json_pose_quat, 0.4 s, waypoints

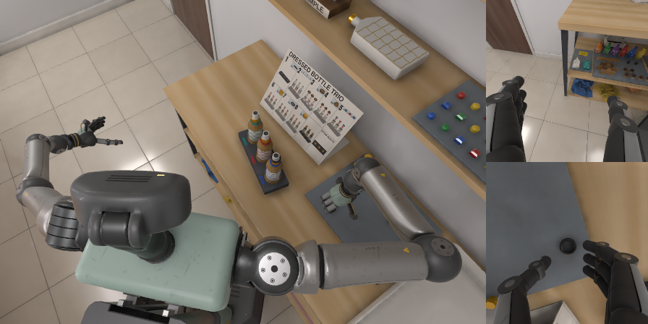R 386 -461 75, 0 1 -100, -45 89 1, 51, tips 0 -35 145, 23 33 146, 0 34 147, -23 33 146. L 565 575 18, 69 -45 -56, -58 -81 -6, 126, tips 0 76 145, 23 -74 146, 0 -73 147, -23 -74 147. Base. Camera -6 -199 1155, 42 10 -90, 19 -98 -3
{"right": {"position": [0.386, -0.461, 0.075], "rotation": [0.001, 0.232, -0.973, -0.003], "gripper": 0.051, "thumb": [0.000, -0.035, 0.145], "index": [0.023, 0.033, 0.146], "middle": [0.000, 0.034, 0.147], "ring": [-0.023, 0.033, 0.146]}, "left": {"position": [0.565, 0.575, 0.018], "rotation": [0.118, 0.837, -0.284, 0.452], "gripper": 0.126, "thumb": [0.000, 0.076, 0.145], "index": [0.023, -0.074, 0.146], "middle": [0.000, -0.073, 0.147], "ring": [-0.023, -0.074, 0.147]}, "base": [0.000, 0.000, 0.000]}

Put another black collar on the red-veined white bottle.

{"right": {"position": [0.386, -0.462, 0.070], "rotation": [-0.002, 0.232, -0.973, -0.001], "middle": [0.000, 0.033, 0.146]}, "left": {"thumb": [0.000, 0.075, 0.145], "index": [0.023, -0.074, 0.147]}}
